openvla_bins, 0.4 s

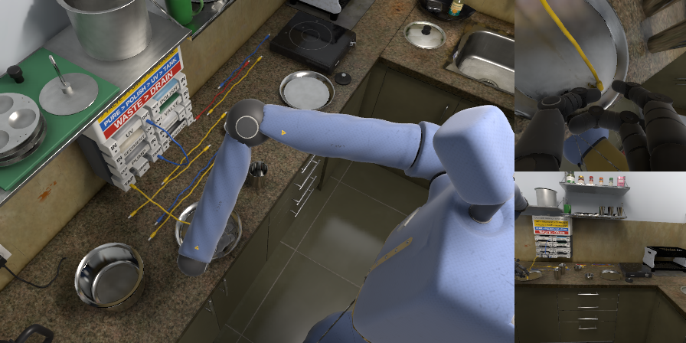R -113 238 1589, 23 -1 97, 75 -64 -19, 0, tips 0 -10 169, 15 29 178, -15 -26 119. Base. Camera 1502, 0 -55 -83

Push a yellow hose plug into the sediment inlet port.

127 131 142 125 120 127 0 128 128 128 128 128 128 128 128 128 128 128 128
